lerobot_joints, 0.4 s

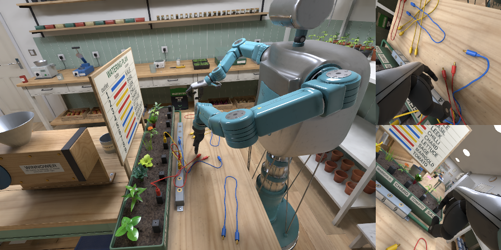R joints 104 85 -127 135 6 -49 89, 444 -332 175, 36 0 -93, 93 0 36, 12, tips 17 28 106, 18 66 108, 6 44 74. L joints 81 16 -101 92 63 -68 -17, 455 49 67, 30 51 -81, 1 84 54, 41, tips 15 -8 117, 15 -85 118, 6 -43 74. Torso joints 380. Base. Camera 479 717 652, 1 -84 -54, -100 3 -7
{"right_j1.pos": 103.7, "right_j2.pos": 84.5, "right_j3.pos": -126.6, "right_j4.pos": 134.9, "right_j5.pos": 6.4, "right_j6.pos": -49.3, "right_j7.pos": 88.9, "right_grip.pos": 13, "right_thumb_x.pos": 17.4, "right_thumb_y.pos": 27.6, "right_thumb_z.pos": 106.5, "right_index_x.pos": 17.7, "right_index_y.pos": 65.8, "right_index_z.pos": 108.0, "right_middle_x.pos": 6.2, "right_middle_y.pos": 43.6, "right_middle_z.pos": 74.2, "left_j1.pos": 81.4, "left_j2.pos": 15.6, "left_j3.pos": -101.3, "left_j4.pos": 92.4, "left_j5.pos": 63.3, "left_j6.pos": -68.3, "left_j7.pos": -16.7, "left_grip.pos": 43, "left_thumb_x.pos": 15.5, "left_thumb_y.pos": -8.4, "left_thumb_z.pos": 117.0, "left_index_x.pos": 15.1, "left_index_y.pos": -85.2, "left_index_z.pos": 117.9, "left_middle_x.pos": 6.1, "left_middle_y.pos": -43.4, "left_middle_z.pos": 74.0, "t1.pos": 380.4, "forward.pos": 0.0, "left.pos": 0.0, "turn_left.pos": 0.0}

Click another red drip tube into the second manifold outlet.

{"right_j1.pos": 103.7, "right_j2.pos": 84.5, "right_j3.pos": -126.5, "right_j4.pos": 135.0, "right_j5.pos": 6.4, "right_j6.pos": -49.4, "right_j7.pos": 88.9, "right_grip.pos": 13, "right_thumb_x.pos": 17.0, "right_thumb_y.pos": 26.8, "right_thumb_z.pos": 107.0, "right_index_x.pos": 17.6, "right_index_y.pos": 66.0, "right_index_z.pos": 108.1, "right_middle_x.pos": 6.2, "right_middle_y.pos": 43.6, "right_middle_z.pos": 74.3, "left_j1.pos": 80.5, "left_j2.pos": 16.1, "left_j3.pos": -99.4, "left_j4.pos": 93.1, "left_j5.pos": 62.6, "left_j6.pos": -68.1, "left_j7.pos": -10.7, "left_grip.pos": 21, "left_thumb_x.pos": 16.8, "left_thumb_y.pos": -23.0, "left_thumb_z.pos": 106.1, "left_index_x.pos": 16.5, "left_index_y.pos": -70.6, "left_index_z.pos": 107.0, "left_middle_x.pos": 6.1, "left_middle_y.pos": -43.5, "left_middle_z.pos": 74.1, "t1.pos": 380.4, "forward.pos": 0.1, "left.pos": 0.0, "turn_left.pos": 0.0}
